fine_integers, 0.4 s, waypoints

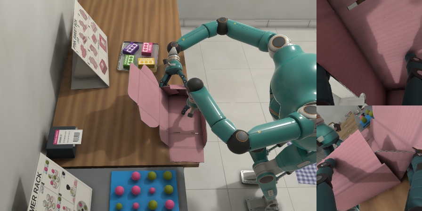R 622 -95 872, 6 96 -28, 81 -21 -54, 126, tips 0 -72 147, 12 76 146, -12 74 147. L 513 51 825, -18 -10 -98, 85 -52 -10, 126, tips 0 76 146, 12 -74 147, -12 -74 147. Base. Camera 779 1124 2094, -5 -67 -74, -100 4 3
62209,-9502,87208,-17249,-8409,-7061,12610,0,-7233,14674,1151,7650,14597,-1151,7397,14660,51336,5105,82468,-27160,-15456,3200,12610,0,7559,14554,1152,-7370,14670,-1151,-7372,14699,0,0,0

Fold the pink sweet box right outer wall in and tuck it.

58890,-8738,87362,-17462,-10581,-8767,12610,0,-7212,14642,1151,7211,14703,-1151,7444,14662,51271,5132,81688,-26955,-15237,3521,11809,0,7239,14694,1152,-7196,14790,-1152,-7291,14711,21,-8,0
